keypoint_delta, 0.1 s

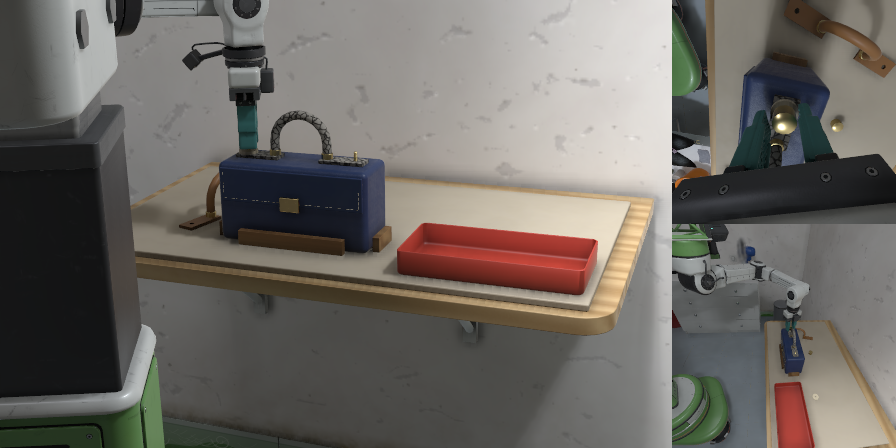R -156 418 1685, 0 100 -1, -2 1 100, 33. Base. Camera 595, -1 32 95, 100 3 0

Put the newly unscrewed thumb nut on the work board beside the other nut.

R499500499501501535503500469 B500500500
